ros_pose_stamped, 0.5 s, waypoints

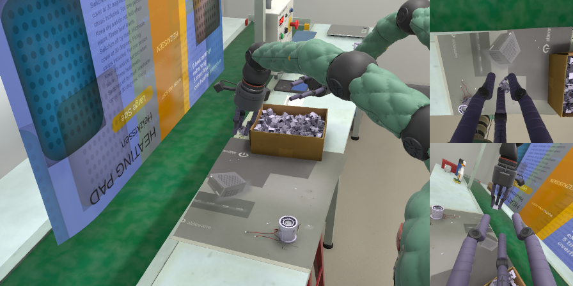R 528 -417 272, 51 86 5, 40 -29 87, 43. L 650 -222 229, 25 -1 -97, 43 -89 12, 25. Camera 259 896 937, 33 -78 -54, -93 -36 -5
right_pose: {position: {x: 0.5282, y: -0.4167, z: 0.2717}, orientation: {x: 0.344, y: 0.595, z: 0.726, w: 0.010}}
right_gripper: {position: 0.0425}
left_pose: {position: {x: 0.6502, y: -0.2218, z: 0.2294}, orientation: {x: 0.965, y: 0.227, z: 0.124, w: 0.035}}
left_gripper: {position: 0.0255}

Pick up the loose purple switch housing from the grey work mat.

right_pose: {position: {x: 0.5318, y: -0.3584, z: 0.2642}, orientation: {x: 0.338, y: 0.582, z: 0.740, w: 0.009}}
left_pose: {position: {x: 0.6145, y: -0.1902, z: 0.2856}, orientation: {x: 0.784, y: 0.617, z: -0.061, w: 0.016}}
left_gripper: {position: 0.0000}
